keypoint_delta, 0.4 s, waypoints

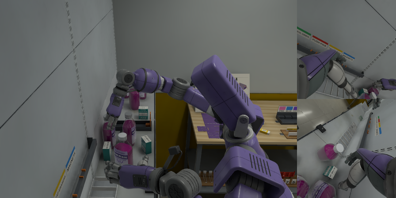R -175 655 990, -34 90 26, -14 22 -97, 66, tips 15 7 125, 24 88 125, 6 89 125, -10 40 65. L -68 534 582, -24 39 89, 97 1 26, 96, tips 15 12 123, 21 -106 124, 4 -106 125, -13 -107 122. Base. Camera 873, 0 48 88, 100 1 0

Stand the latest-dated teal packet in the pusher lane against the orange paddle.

R460584497496502497516506486t500496500i500502500m500501500r500500501 L500502500500499501500499501
